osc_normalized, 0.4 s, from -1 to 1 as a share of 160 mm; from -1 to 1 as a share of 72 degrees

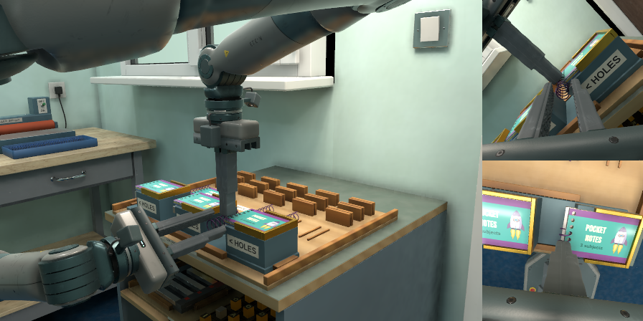R 535 65 95, 0 0 -100, 0 -100 0, 0. L 495 64 75, 100 0 0, 0 -78 -63, 29. Base. Camera 42 -500 360, 67 71 -23, 72 -69 -3

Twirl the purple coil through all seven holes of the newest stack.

[0.000, 0.000, 0.000, 0.000, 0.000, 0.000, 1.00, -0.008, 0.006, 0.001, -0.693, 0.010, 0.005, 0.55, 0.000, 0.000, 0.000]
